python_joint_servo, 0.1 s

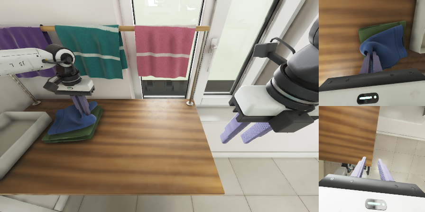R joints 121 57 -93 134 -71 93 -102, 334 -201 192, 17 0 -98, 0 -100 0, 46. L joints 107 44 -115 77 -80 83 -147, 547 342 71, 0 10 -100, -7 99 10, 9. Torso joints 271. Base. Head 0 42. Camera 154 0 467, 74 0 -67, 0 -100 0
right.servo_j([2.114, 0.987, -1.615, 2.338, -1.242, 1.621, -1.786])
right.gripper.move(0.046)
left.servo_j([1.863, 0.764, -2.012, 1.336, -1.393, 1.447, -2.561])
left.gripper.move(0.009)
torso.move(0.271)
base.move(0.000, 0.000, 0.000)
head.move(0.000, 0.734)

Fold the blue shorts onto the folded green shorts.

left.servo_j([1.869, 0.830, -1.971, 1.328, -1.337, 1.447, -2.648])
left.gripper.move(0.005)
head.move(-0.002, 0.733)
